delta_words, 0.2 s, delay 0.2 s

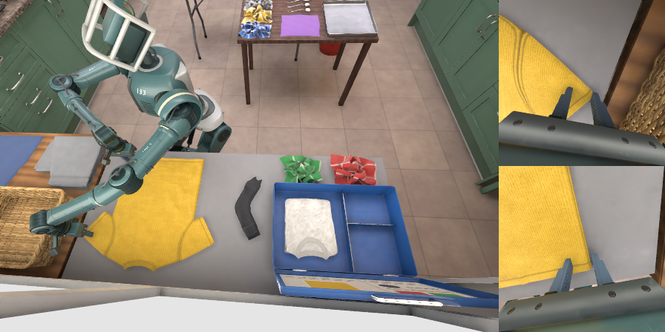R -616 928 525, 0 100 -1, -100 0 7, 36. L -728 922 175, -2 100 0, -100 -2 5, 35. Base. Camera 1725, -4 89 46, 100 5 0

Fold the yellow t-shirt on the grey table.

R down 6 L down 7 tipaway 0 B500500500
